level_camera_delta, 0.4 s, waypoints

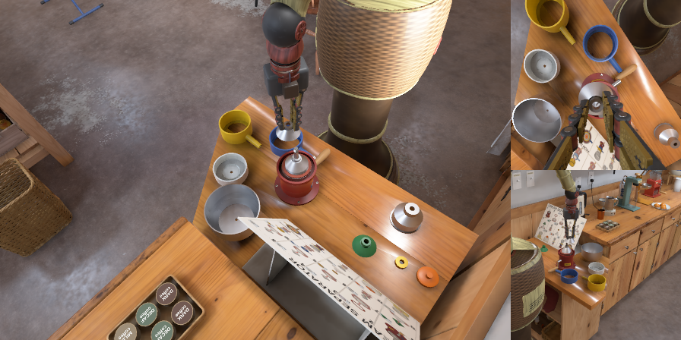R 10 659 578, 0 100 0, 98 0 20, 22. Base. Camera 921, -9 83 55, 99 11 0

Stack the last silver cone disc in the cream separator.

R519527457499500500494 B500500500
